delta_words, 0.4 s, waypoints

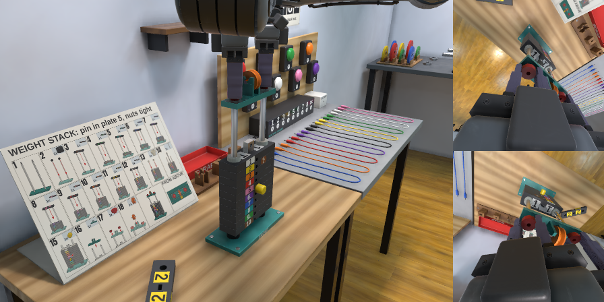R 86 209 886, 0 100 0, -5 0 -100, 30. L 18 209 792, 0 100 0, 5 0 100, 30. Base. Camera 577, 0 40 92, 100 0 0

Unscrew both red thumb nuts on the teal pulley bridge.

R left 1 away 1 ccw 3 open 15 L left 1 away 1 ccw 2 open 15 B500500500
